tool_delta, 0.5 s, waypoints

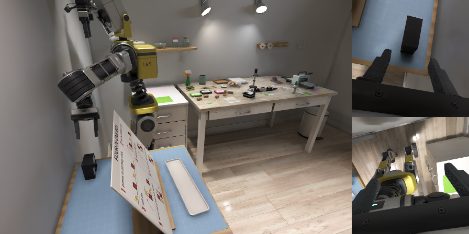R -510 62 1203, 0 100 0, -28 0 96, 110. L -397 446 722, 16 79 -60, -97 0 -26, 64. Base. Camera 1372, 0 44 90, 100 1 0

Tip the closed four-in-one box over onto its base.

done
